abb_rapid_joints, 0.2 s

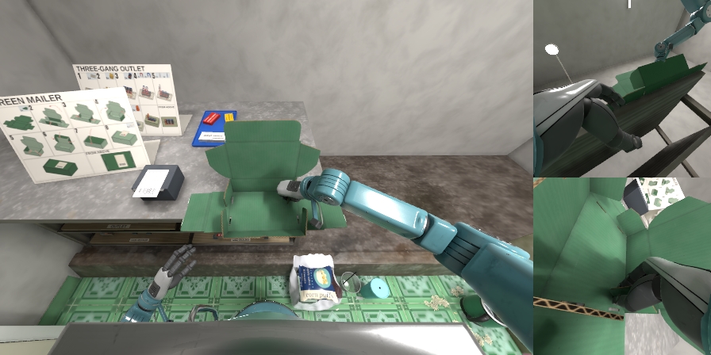R joints 45 34 -64 109 32 -58 -2, 472 -79 869, 29 -14 -95, 46 89 1, 0, tips 14 39 124, 20 51 125, 4 52 125. L joints -11 12 11 53 148 -90 -145, 304 247 773, 78 -57 -26, -21 15 -97, 71, tips 15 -3 124, 22 -90 126, 4 -90 126. Torso joints 341. Base. Head 0 50. Camera 132 0 1392, 64 0 -77, 0 -100 0
T_ROB_R: MoveAbsJ [45.4,34.3,-63.8,109.1,32.4,-58.5,-1.6], vmax, fine, tool0;
T_ROB_R: g_MoveTo 0.0;
T_ROB_R: Set_thumb [14.2,39.5,124.0];
T_ROB_R: Set_index [19.9,50.6,124.9];
T_ROB_R: Set_middle [4.3,51.6,124.6];
T_ROB_L: MoveAbsJ [-11.0,11.8,11.4,53.3,147.9,-89.6,-145.1], vmax, fine, tool0;
T_ROB_L: g_MoveTo 71.5;
T_ROB_L: Set_thumb [15.0,-3.5,124.3];
T_ROB_L: Set_index [21.5,-90.1,125.7];
T_ROB_L: Set_middle [4.0,-89.8,125.5];
Set_torso [340.9];
Set_base [0.0,0.0,0.0];
Set_head [0.0,50.4];

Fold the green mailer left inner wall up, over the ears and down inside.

T_ROB_R: MoveAbsJ [45.1,34.0,-64.3,107.4,32.8,-57.8,-2.2], vmax, fine, tool0;
T_ROB_R: Set_thumb [19.2,70.6,108.9];
T_ROB_R: Set_index [19.4,31.5,115.1];
T_ROB_R: Set_middle [4.9,41.4,119.6];
T_ROB_L: MoveAbsJ [-7.5,11.8,11.1,52.6,146.9,-87.4,-143.5], vmax, fine, tool0;
T_ROB_L: g_MoveTo 71.8;
T_ROB_L: Set_thumb [15.4,-2.9,124.0];
T_ROB_L: Set_index [21.5,-90.3,125.7];
T_ROB_L: Set_middle [4.0,-89.9,125.5];
Set_base [0.0,-0.1,0.0];
